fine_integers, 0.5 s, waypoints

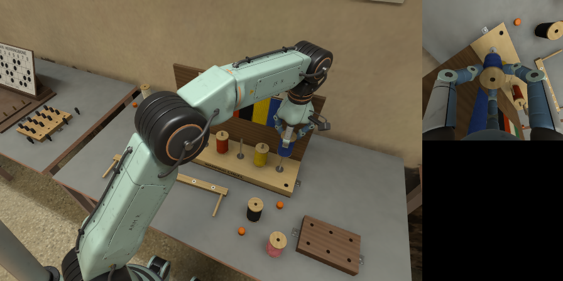R 497 -283 212, 1 -2 -100, -49 87 -2, 40, tips 0 -28 146, 24 14 146, -25 14 146. Base. Camera -34 -297 753, 59 31 -75, 42 -90 -4
49671,-28299,21228,-7978,30285,-353,3960,0,-2755,14629,2391,1384,14615,-2456,1391,14602,0,0,0

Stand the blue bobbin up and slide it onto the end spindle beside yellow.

49749,-28385,13681,-7975,30282,-360,2460,0,-1751,14278,1084,660,14086,-1172,681,14104,0,-3,0
